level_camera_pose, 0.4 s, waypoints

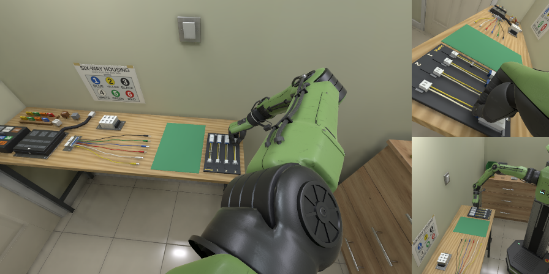R 138 632 529, -3 99 -12, -99 -2 12, 0, tips 17 42 124, 17 50 125, 6 44 63, -10 42 56. Head -55 48. Camera 1460, 0 74 67, 100 0 0
R534658382497599488401498512000t500500500i500500500m500500500r500500500 E500500

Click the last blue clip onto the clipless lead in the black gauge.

R534658381495599485401497511001t498491500i499511500m500500508r500498509
